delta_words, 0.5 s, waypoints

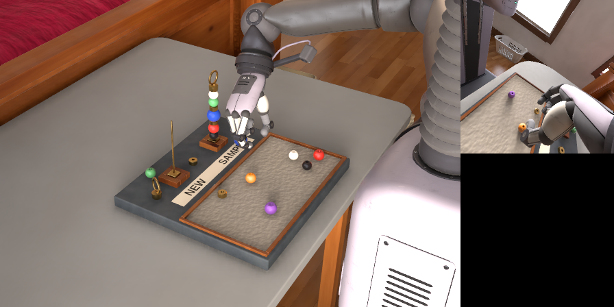R 51 607 916, 23 96 -17, -58 0 -82, 21, tips 13 16 90, 14 63 91, 5 37 62, -9 34 55. Base. Camera 713, 0 57 82, 100 -1 0

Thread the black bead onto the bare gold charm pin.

R right 89 down 63 away 42 tipnear 2 ccw 27 tipright 5 open 1t500500500i500500500m500500500r500500500 B500500500
